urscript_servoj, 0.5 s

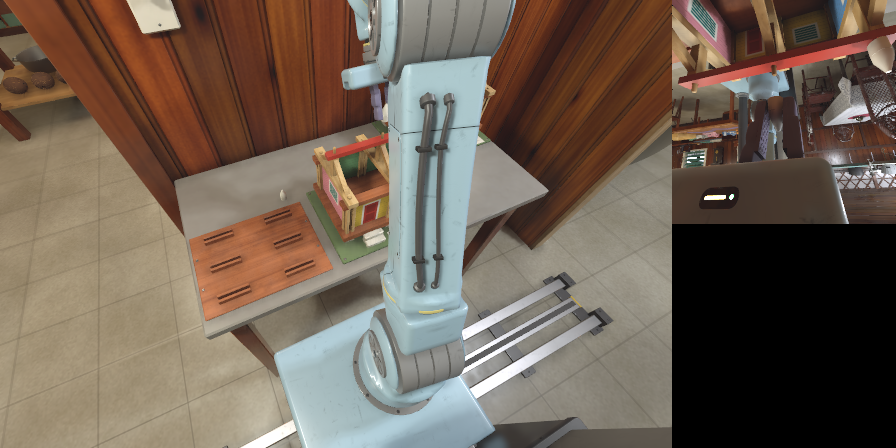R joints 10 20 -12 91 -45 118 120, 431 -155 268, -47 1 -88, -1 -100 0, 16. Torso joints 422. Base. Camera 5 154 612, 53 -24 -81, -42 -91 0
servoj([0.1683, 0.3436, -0.2120, 1.5935, -0.7921, 2.0541, 2.0899])
rq_move(199)
set_torso([0.422])
set_base([0.000, 0.000, 0.0000])

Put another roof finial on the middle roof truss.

servoj([0.1978, 0.3541, -0.1715, 1.6483, -0.7449, 1.9555, 2.1619])
rq_move(255)
